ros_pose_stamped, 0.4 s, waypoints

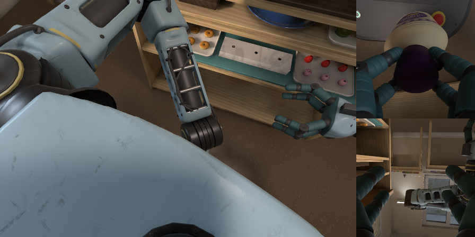R 391 -82 633, -13 93 -33, -99 -15 -4, 73, tips 18 -45 131, 19 44 131, -19 44 131, -19 -45 131. L 186 51 462, -6 2 -100, -5 100 2, 28, tips 19 22 130, 19 -22 130, -19 -17 129, -19 17 129. Base. Head 35 69. Camera 98 31 1008, 29 21 -93, 57 -82 0
right_pose: {position: {x: 0.3910, y: -0.0820, z: 0.6333}, orientation: {x: -0.627, y: 0.521, z: 0.429, w: 0.389}}
right_gripper: {position: 0.0730}
right_thumb: {thumb_x: 0.0185, thumb_y: -0.0447, thumb_z: 0.1311}
right_index: {index_x: 0.0186, index_y: 0.0445, index_z: 0.1314}
right_middle: {middle_x: -0.0186, middle_y: 0.0440, middle_z: 0.1309}
right_ring: {ring_x: -0.0186, ring_y: -0.0447, ring_z: 0.1308}
left_pose: {position: {x: 0.1857, y: 0.0510, z: 0.4619}, orientation: {x: 0.027, y: -0.999, z: -0.010, w: 0.030}}
left_gripper: {position: 0.0279}
left_thumb: {thumb_x: 0.0194, thumb_y: 0.0219, thumb_z: 0.1300}
left_index: {index_x: 0.0186, index_y: -0.0222, index_z: 0.1303}
left_middle: {middle_x: -0.0186, middle_y: -0.0169, middle_z: 0.1291}
left_ring: {ring_x: -0.0186, ring_y: 0.0170, ring_z: 0.1293}
base: {forward: 0.0000, left: 0.0000, turn_left: 0.000}
head: {pan: 0.612, tilt: 1.200}

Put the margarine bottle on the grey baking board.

right_pose: {position: {x: 0.3909, y: -0.0818, z: 0.6333}, orientation: {x: -0.627, y: 0.521, z: 0.429, w: 0.389}}
right_gripper: {position: 0.0728}
right_thumb: {thumb_x: 0.0185, thumb_y: -0.0442, thumb_z: 0.1315}
right_index: {index_x: 0.0186, index_y: 0.0446, index_z: 0.1314}
right_middle: {middle_x: -0.0186, middle_y: 0.0437, middle_z: 0.1310}
right_ring: {ring_x: -0.0186, ring_y: -0.0448, ring_z: 0.1307}
left_pose: {position: {x: 0.1883, y: 0.0508, z: 0.4789}, orientation: {x: 0.029, y: -1.000, z: 0.000, w: 0.001}}
left_gripper: {position: 0.0127}
left_thumb: {thumb_x: 0.0182, thumb_y: 0.0029, thumb_z: 0.1230}
left_index: {index_x: 0.0206, index_y: 0.0085, index_z: 0.1155}
left_middle: {middle_x: -0.0166, middle_y: 0.0041, middle_z: 0.1201}
left_ring: {ring_x: -0.0166, ring_y: -0.0040, ring_z: 0.1203}
base: {forward: 0.0002, left: -0.0001, turn_left: 0.000}
head: {pan: 0.611, tilt: 1.200}
